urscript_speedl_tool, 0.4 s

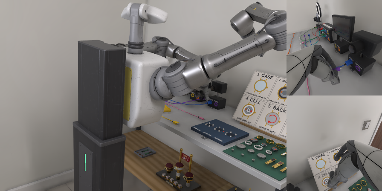R 553 260 1495, 6 81 58, 99 0 -10, 22, tips 15 24 122, 17 77 124, 7 47 80, -11 44 71. L 397 578 1715, 41 88 22, 46 0 -89, 0, tips 18 -41 122, 19 -61 123, 7 -49 68, -11 -47 60. Base. Camera 655, 2 32 95, 100 -6 0

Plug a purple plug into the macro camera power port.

speedl(in_tool([-0.001, 0.001, 0.000, 0.00, 0.00, 0.00]), a=5) # right
rq_move(200) # right
set_thumb([0.000, 0.000, 0.000]) # right
set_index([0.000, 0.000, 0.000]) # right
set_middle([0.000, 0.000, 0.000]) # right
set_ring([0.000, 0.000, 0.000]) # right
speedl(in_tool([0.020, 0.027, 0.096, 0.21, -0.04, -0.38]), a=5) # left
rq_move(255) # left
set_thumb([0.000, 0.000, 0.000]) # left
set_index([0.000, 0.000, 0.000]) # left
set_middle([0.000, 0.000, 0.000]) # left
set_ring([0.000, 0.000, 0.000]) # left
set_base([0.000, 0.000, 0.000])
